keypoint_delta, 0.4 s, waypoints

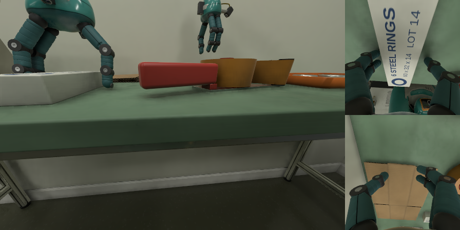R 130 -71 509, -1 100 1, 24 1 -97, 60, tips 0 -40 146, 12 38 147, -12 38 147. L -178 19 216, 3 97 -24, 99 1 16, 95, tips 0 56 146, 12 -56 147, -12 -56 147. Base. Head -8 22. Camera 39, 0 37 93, 100 0 0

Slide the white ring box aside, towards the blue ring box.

R500500500499500505501500496t500500500i500500500m500500500 L500500500471499495529500505t500487500i500517500m500518500 B500500500
